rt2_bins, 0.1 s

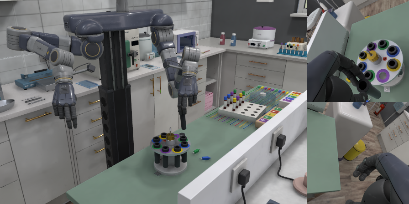R 379 -440 245, 0 0 -100, 92 -39 0, 45, tips 15 17 124, 24 77 125, 7 77 126, -10 40 66, -21 39 60. L 504 -15 214, 0 0 -100, -65 76 0, 18, tips 14 -29 124, 24 -63 127, 6 -60 124, -10 -43 56, -22 -42 51. Base. Camera 1278 -729 677, -75 54 -38, 59 80 -2

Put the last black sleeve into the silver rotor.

0 128 128 128 128 128 128 134 128 128 128 128 128 128 128 128 128 128 128 128 128 128 128 129 116 129 128 128 123 247 128 128 128 128 128 128 128 128 128 128 128 128 128 128 128 128 128 128
